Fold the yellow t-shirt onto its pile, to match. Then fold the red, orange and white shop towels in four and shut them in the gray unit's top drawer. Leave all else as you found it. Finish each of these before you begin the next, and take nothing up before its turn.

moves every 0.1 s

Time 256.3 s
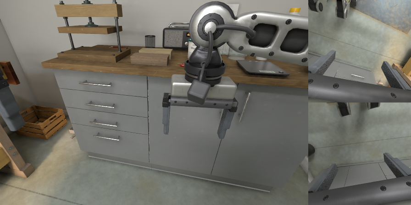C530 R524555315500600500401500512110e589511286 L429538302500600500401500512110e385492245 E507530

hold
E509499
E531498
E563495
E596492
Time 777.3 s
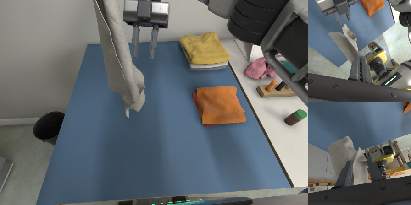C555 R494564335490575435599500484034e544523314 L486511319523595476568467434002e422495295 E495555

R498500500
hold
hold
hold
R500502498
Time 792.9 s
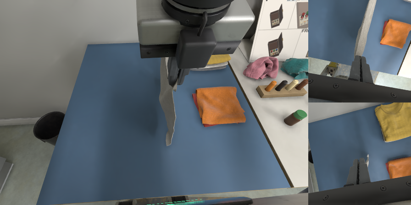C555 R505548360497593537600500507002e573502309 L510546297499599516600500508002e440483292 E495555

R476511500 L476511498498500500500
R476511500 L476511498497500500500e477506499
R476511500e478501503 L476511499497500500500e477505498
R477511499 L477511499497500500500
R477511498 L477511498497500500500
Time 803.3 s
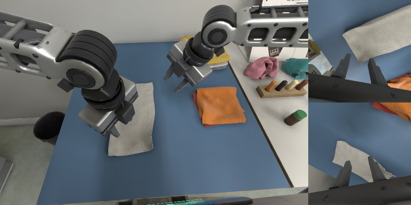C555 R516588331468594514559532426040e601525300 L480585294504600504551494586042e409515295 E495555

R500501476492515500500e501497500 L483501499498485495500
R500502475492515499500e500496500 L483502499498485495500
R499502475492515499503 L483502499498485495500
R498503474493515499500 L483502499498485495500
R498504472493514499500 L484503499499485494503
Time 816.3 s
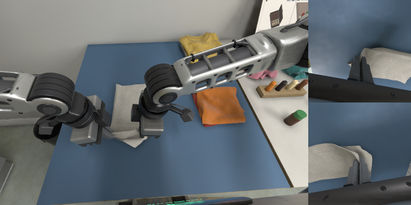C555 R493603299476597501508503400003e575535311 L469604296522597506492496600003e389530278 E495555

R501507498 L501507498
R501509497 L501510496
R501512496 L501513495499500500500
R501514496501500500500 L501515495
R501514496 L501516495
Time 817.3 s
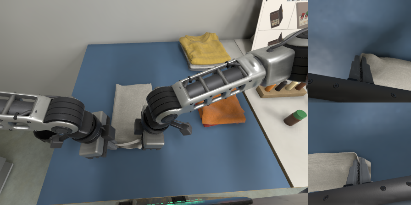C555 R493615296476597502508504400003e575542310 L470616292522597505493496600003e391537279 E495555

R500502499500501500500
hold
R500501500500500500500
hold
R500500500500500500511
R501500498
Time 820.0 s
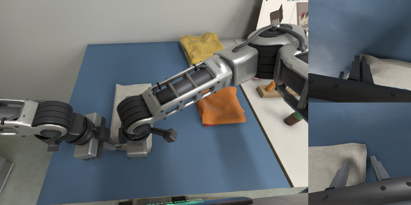C555 R488616291492600504508505400050e558542312 L470616291533594506493496600003e386537273 E495555

R499505502501500500500
R499504501
R500502501501500500500
R500501500
hold
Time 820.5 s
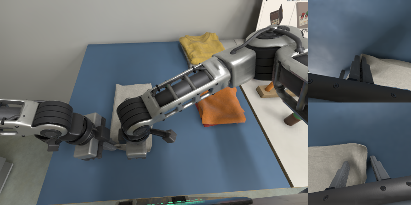C555 R488617291492600505508506400050e558543312 L470616291533594506493496600003e386537273 E495555

hold
hold
R500501501
R500501502500500500494
R500501504
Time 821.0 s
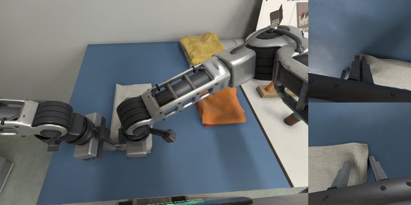C555 R488617292492600505508505400044e558543312 L470616291533594506493496600003e386537273 E495555

R500501505501500500494
R500501505
R500501505500500500491
R500501506500501500490
R500501505500501500495
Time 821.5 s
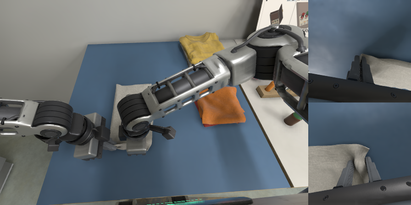C555 R488617294492600505507506400025e558543312 L470616291533594506493496600003e386537273 E495555

R500501504
R500501503500500500494
R500501504
R500501504500500500493
R500501504
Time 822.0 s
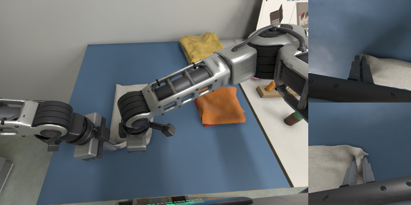C555 R488617296492600505507506400013e558542312 L470616291533594506493496600003e386537273 E495555

R500502503500500500496
R500502504
R500502503
hold
hold
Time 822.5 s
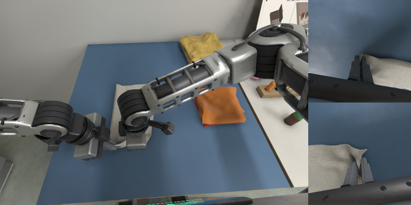C555 R487617297492600506507506400010e558542313 L470616291534594506493496600003e386537273 E495555

R501502501500500500495
R501502501500500500495
R501503501
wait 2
R502503501500500500490
hold
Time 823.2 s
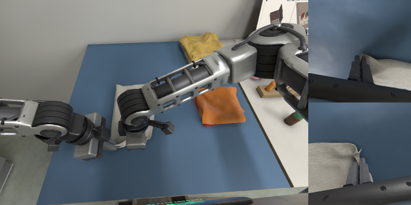C555 R487617297492600506507506400003e558542313 L470616291534594506493496600003e386537273 E495555

hold
hold
R501493502 L500492503
R501484503 L500484506
R501478504 L499480508
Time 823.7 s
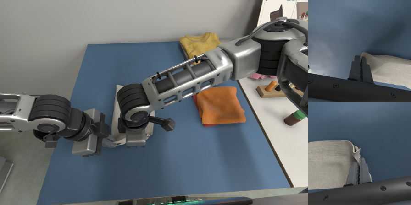C555 R487613298492600506507506400003e559540313 L470611293534594506493496600003e386535273 E495555

R501477504 L499480509
R500477504 L499480509
R500479504 L500482508
R500487502 L500489505
R500495501 L500496502
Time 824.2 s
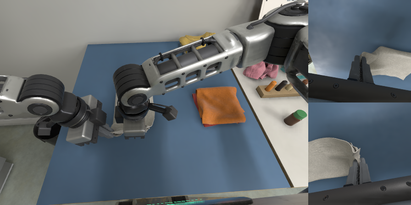C555 R488603300492600506507506400003e561534314 L469603297533594506493496600003e385530273 E495555

hold
hold
R500499501 L500499501
R500498502 L500498502
R500496505 L500496504
R500494507 L500494506
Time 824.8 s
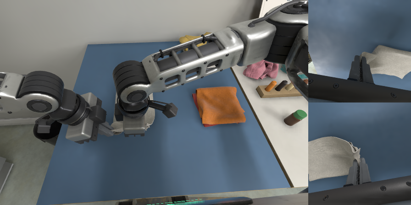C555 R488602301492600506507506400003e561534314 L469602298534594506493496600003e385530273 E495555

R500491509 L499491509501500500500
R500488510 L499489511
R499486512e502489501 L499486513501500500500
R499484514501500500500e502488501 L499483515501500500500
R500481517501500501500e503487500 L499480517502500500500e500487503
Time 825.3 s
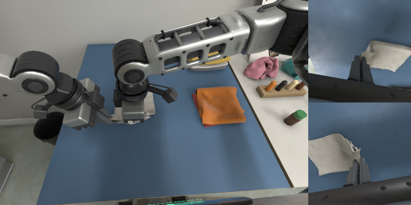C555 R487594307492599506507507401003e562529314 L469594305534594508493494600003e385526274 E495555

R500478518501500501500 L499478518502500500500
R501476519 L500476519502500500500
R501474519501500500500 L500475519502500500500
R501472520502500501500 L500473520502500500500
R500472520503500501500 L500472520503500500500
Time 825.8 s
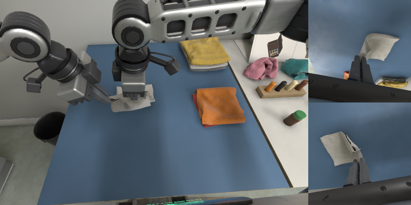C555 R488581318490599509507509401003e565523314 L469582315534593511493491599003e387521276 E495555

R501471520503500501500 L500471520503500501500
R501471519503500500500 L501471520503500501500
R502470518503500500500 L502470520503500500500e505485504
R502470517503500501500e502484498 L502471518503500500500
R503470515503500501500e504483497 L503470515503500500500
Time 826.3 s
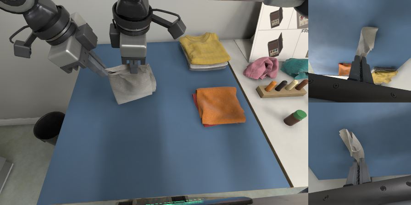C555 R488565327489598514507515401003e566515313 L470565325533593516493485599003e390513278 E495555

R504470512503500501500e504484497 L504470513503500500500
R506470509503500501500e507485496 L506471510503500500500
R509469508503500501500 L509469508503500500500
R514468507 L513468506502500500500
R517468506502500500500 L517468506502500499500
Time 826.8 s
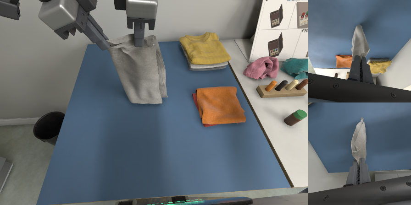C555 R493548332488598518507519402003e570506311 L475548330534592520493481598003e394506281 E495555

R520471505502500501500 L520471505503500499500
R522475504502499501500 L522475504
R525481503502500501500 L524481503502500500500e519484510
R526487501 L526487502
R529491499 L529491500501500499500
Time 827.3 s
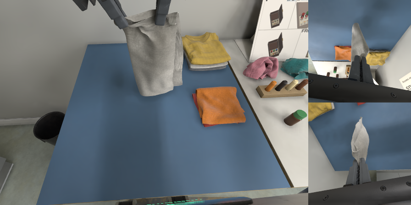C555 R506538333486597521507522403003e581503308 L487538331534591523493478597003e403499286 E495555

R531493498 L531492498
R534493497 L533493496
R536494495500499500500e532502484 L535494495
R536495494e532502482 L536496494500500499500
R536497493500500501500e530504481 L536497493
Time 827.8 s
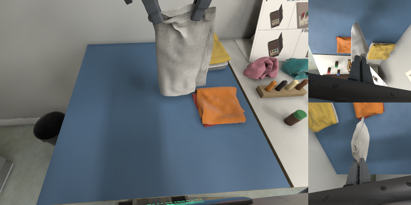C555 R524535331485597521507522403003e596504300 L506535329535591523493478597003e417495293 E495555

R534498493 L534498493500500499500
R533499492499500500500 L533499492e526493506
R533500491 L532500491500500499500e525493504
R532501489 L532500489499501499500e525494504
R532501487499500500500 L532501487499501498500e525496504
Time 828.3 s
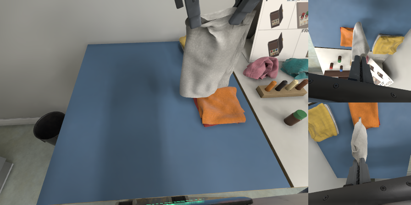C555 R542535326485597520507522403003e610508289 L524535324537590522493479598003e432491296 E495555

R532501486498500500500 L531501486499500498500
R531502484 L530502484
R530502483499500499500 L530501483499500499500
R528502483499500499500 L527502483
R524502484498500500500 L524502484499500499500
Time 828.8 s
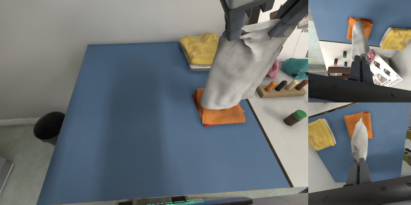C555 R558536317485597518507519402003e621513276 L539536315539590521493481598003e445490297 E495555

R520502485498500500500 L520503485498501498500
R518503486 L517503486e513498498
R514504487498500499500 L514504487498500499500
R512504488 L512504488
R509503490499500500500 L509503490499500499500
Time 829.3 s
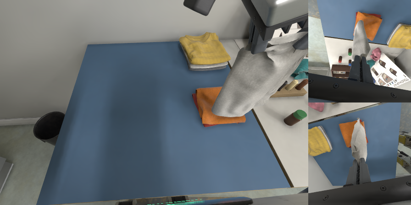C555 R566537310486598515507516402003e626516266 L547537308541590518493484598003e452489296 E495555

R507503492499500500500 L506503492
R505502495 L504502494
R503501497 L502501497
L501500499
hold
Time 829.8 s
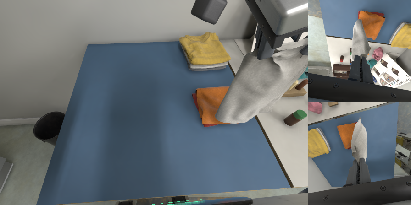C555 R568538308486598514507515401003e628517263 L549538306541589518493484598003e454489296 E495555

hold
hold
hold
hold
hold
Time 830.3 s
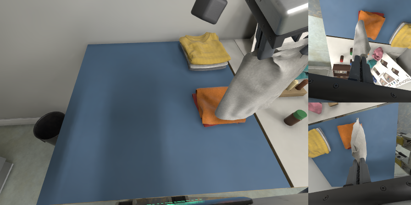C555 R568538308486598514507515401003e628517263 L549538306541589518493484598003e454489296 E495555

hold
hold
hold
hold
hold
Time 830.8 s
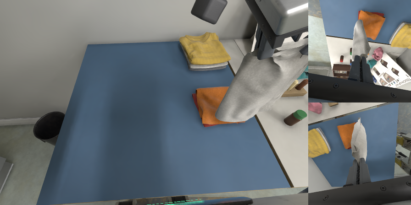C555 R568538308486598514507515401003e628517263 L549538306541589518493484598003e454489296 E495555

hold
hold
hold
hold
hold
hold
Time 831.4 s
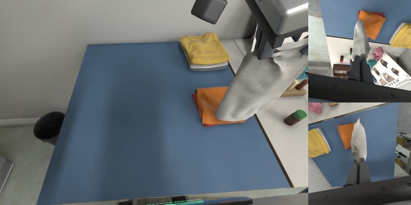C555 R568538308486598514507515401003e628517263 L549538306541589518493484598003e454489296 E495555

hold
hold
hold
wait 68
R499502500 L498502500499500500500
R497505499 L496505499
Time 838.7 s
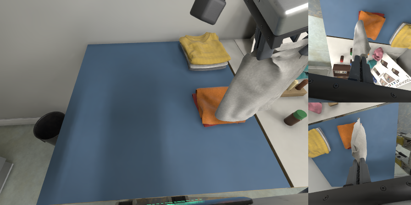C555 R567539308485598514507515401003e627517263 L549539306541590517493485599003e454489296 E495555

R494508499 L493508499
R492511499500500501500 L492511500
R493513500 L492513500
R495513500 L494514499
R496513499 L496514499
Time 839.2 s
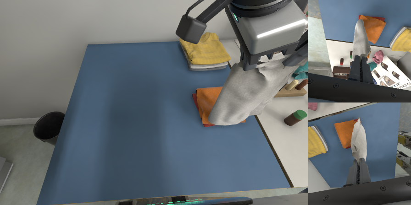C555 R564545308485598514507515401003e628518263 L545545305541589517493485599003e451492298 E495555

R497514499 L496514500
R498515500 L497515501e498502501
R499515501 L499515500
R500511501 L499511500
R500507501 L499507500
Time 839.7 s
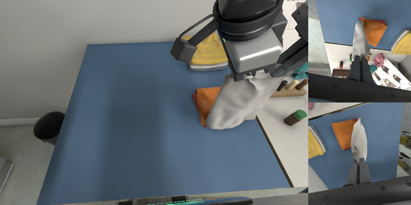C555 R563552308485598514507515401003e628520261 L544552306541589517493485599003e450493298 E495555

R500503500 L499504501
hold
hold
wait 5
R500501502 L500501501
R500502504 L500502503
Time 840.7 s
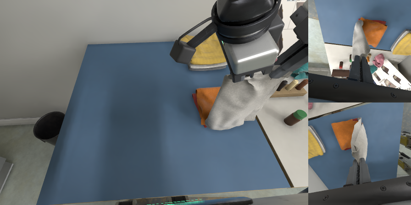C555 R563552308485598514507516401003e628520261 L544552306541590517493485599003e450494299 E495555

R500504507501500500500 L499504507501500500500
R500506510502500500500 L499505510
R499508513502500500500 L498507514502500500500
R499510516502500500500 L498509517503500500500
R499512518503500500500 L498512518503500501500
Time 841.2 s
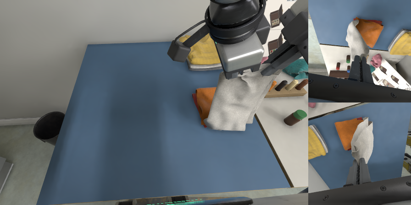C555 R562556314485597517507518402003e627521264 L544556312541589519493482598003e450497300 E495555

R499513519503500500500 L499513519503500501500
R499513519503500500500 L499513518
R499514519 L498514518502500500500
R500514518503500500500e498499506 L499515518503500500500e501506502
R500514518503500500500 L499515519503500500500
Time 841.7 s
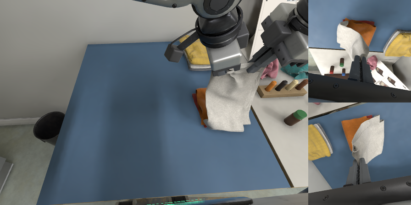C555 R562564324485597521507522403003e626522268 L543563322541588523493478597003e450502301 E495555

R500514518503500500500 L499514518503500500500
R499515518502500500500 L498515518
R499515518503500500500 L499515518502500500500
R500515517 L499515518503500500500
R500515517503500500500 L499515517
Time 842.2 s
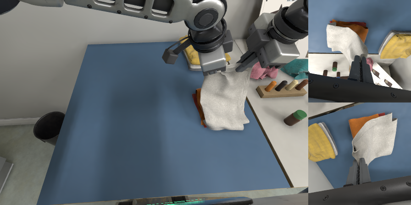C555 R562572333485596525507526404003e624523272 L543571331541587527493474596003e451507303 E495555

R500514518 L499515517502500500500
R500514518502500501500 L499514518502500500500
R500514518503500501500 L499514519503500501500
R500513519503501500500 L499513519503499501500e506506500
R500513519503500500500 L499513519503499500500
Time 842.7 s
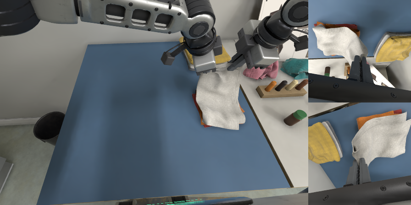C555 R561579343484594529507530405003e622526277 L543579341540587530493470595003e454513304 E495555

R500512518503500500500 L499512519502500500500
R500511517 L499511518502500500500
R500509515502500500500 L499509515502500500500
R500507512 L499507511502500500500
R500504508 L499504508
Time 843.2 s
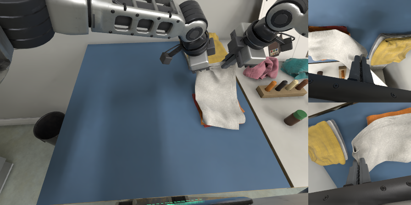C555 R561585351484593532507533406003e619528281 L542584349540585533494467594003e456519304 E495555

R500503504 L500502505
R500501502 L500501502
hold
R500499500501500500500
hold
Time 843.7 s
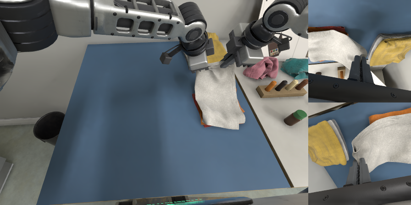C555 R561585353484593533507534406003e618528282 L542585350540585533493466594003e456519304 E495555

hold
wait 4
R501501499 L500501500
R501503498 L500502499501500501500
R501505497501500500500 L501505497
R502507495 L501506494502499501500
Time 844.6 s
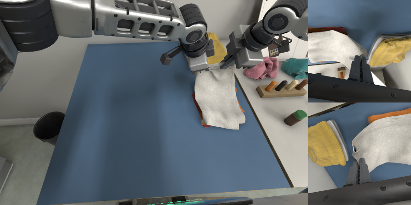C555 R561586352484593533507535406003e619529281 L543586350539585534494465594003e457520304 E495555

R503509493502500500500 L502509492502499501500
R503510491502500500500 L502510491503499502500
R503511489503500501500 L502512490503499502500
R503512488503501501500 L503511489503499502500
R503512487503500500500 L503511487502500502500e506496498
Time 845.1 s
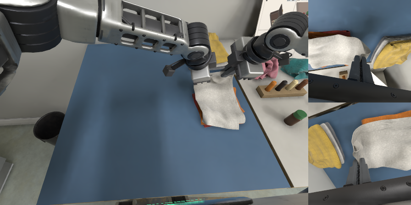C555 R563592347483591537506539408003e622530276 L544592345537585539493461592003e459519304 E495555

R503510487503500500500 L502511487503500502500
R503509486503500500500 L503510487503499501500
R503509486503500500500 L503510487503499501500e503508500
R503509485503500500500 L502509486503499501500e501513501
R503509485503500500500 L502509486503499501500e501510500
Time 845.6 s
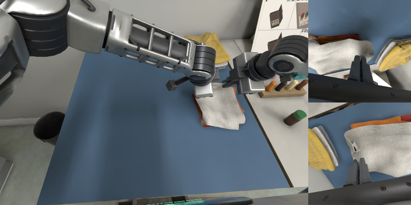C555 R564598340483589542506544410003e625531269 L545597338534583544493456589003e462522303 E495555

R503509484503500500500 L502508486503500502500e503510500
R502509485503500501500 L502509486503500502500
R502508485504500501500 L502509486503499502500
R502509485504500500500 L502509486504499502500e501518499
R502509485504500500500e504497489 L502509485504499502500e500523499
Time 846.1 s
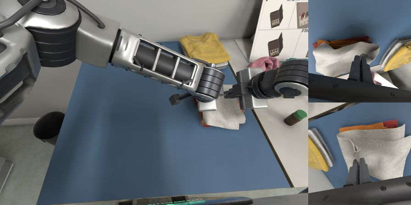C555 R565601331483586548506549413003e628530262 L547601330531581549494450587003e464527303 E495555

R502508485504500500500 L501509486504499501500e503518498
R502507485504500500500 L502507486504499501500e505515497
R502508484504500500500 L501507485504499502500e502517497
R502506485504500501500 L501506485505499502500e503519496
R502504485504500501500 L502504486505499502500e502518496
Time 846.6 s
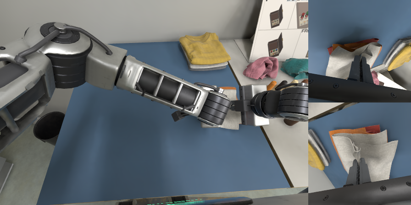C555 R566606323482582554505556417003e629529256 L547606323528578556494444582003e465537301 E495555

R502503487504500500500 L502503488504500501500e505514496
R502502490503500500500 L501502491503500501500
R501501493502500500500 L500501494
R501500496502500500500 L500501496e500508498
hold
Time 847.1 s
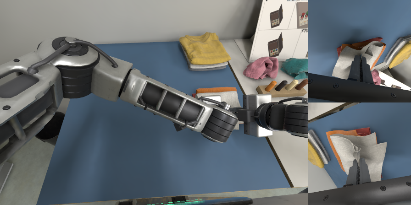C555 R567607318482579558505560420003e630528252 L548606318527576559494440580003e466542300 E495555

L499501500501499500500
hold
R500500500
R500500499
R500501497 L500501498499501501500
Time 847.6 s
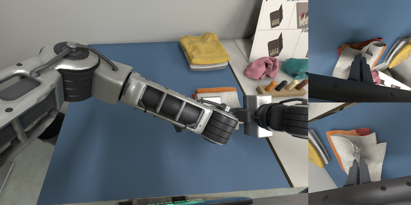C555 R567607318482579559505560420003e630528252 L548607318527575560494439579003e466543300 E495555

R501502494 L500502495
R501502493 L500502493
R501501494 L500502494
L500501497
hold
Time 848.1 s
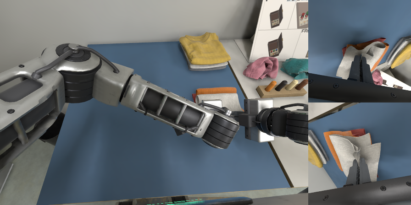C555 R567608316482579558505560420003e630528251 L548607315527576559495440580003e467543299 E495555

R500500500
hold
R500500500500500500510 L500500500500500500510
R500499501500500500507 L500499501500500500507
R500497503500500500505 L500497503500500500507
R500497503499500500500 L500496503499500500500
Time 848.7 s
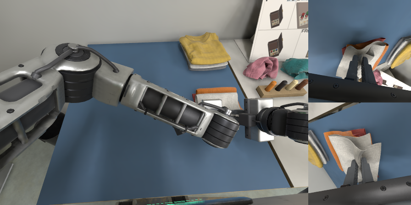C555 R567607316482579558505560420017e630528251 L548607316527576559495440580018e467543300 E495555

R500497502498499500505 L500497502498500500504
R500497499497499499500 L500498499497500500500
R500497495496500499500 L500497495496500499500
R500497492494500500500 L501497492494500499500
R501497491493499501504 L501497490493500499504
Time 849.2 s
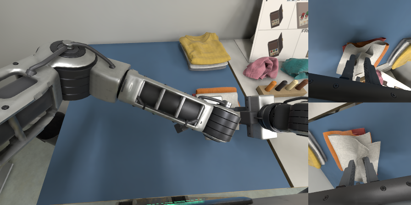C555 R567606315482583553506554416022e631527250 L548605315527580554494446584022e465542300 E495555

R501496491492499502500 L501496490492500500500
R500494491491499502500 L500494491491500500500
R499490491491499501500 L500490492491500499500
R499488492490499501504 L498487492491500499504
R501484494489499502500 L495483492490500499500
